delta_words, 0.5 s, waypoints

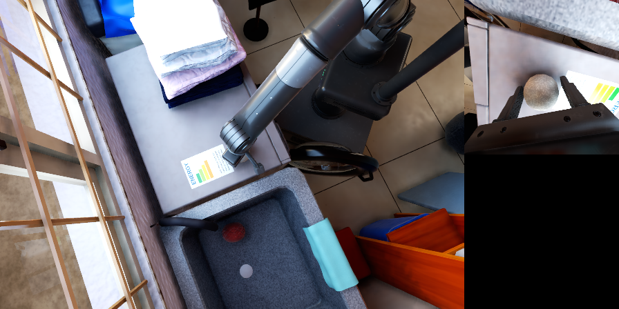R 28 948 180, 6 100 -2, -61 2 -79, 74. Camera 1815, 0 98 18, 100 0 0

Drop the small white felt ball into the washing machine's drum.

R right 0 close 29
